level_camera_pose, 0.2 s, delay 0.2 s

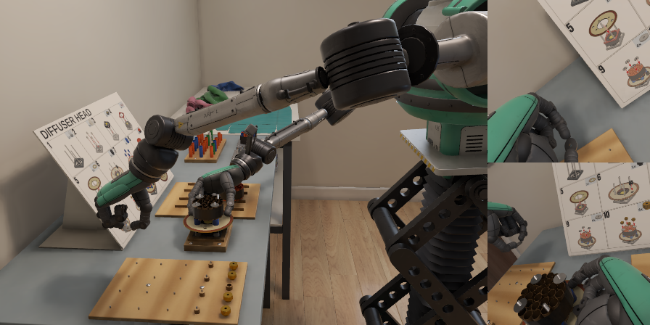R -86 417 843, -8 51 -86, -100 -1 9, 44, tips 17 6 125, 16 87 126, 6 44 72, -10 41 64, -21 39 58. L -229 381 693, 0 100 0, 99 0 -11, 5, tips 17 -31 107, 18 -59 107, 7 -44 66, -10 -42 59, -21 -40 53. Base. Camera 1296, -1 34 94, 100 2 0
R478604461492551414400499509044t500500500i500500500m500500500r500500500l500500500 L443595423500600500599500489005t500500500i500500500m500500500r500500500l500500500 B500500500

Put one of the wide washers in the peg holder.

R478605461492551414400499509044t498500500r500500499 L442613422500600500600500490000t500496498i501505498m500499498r500500499l500500499
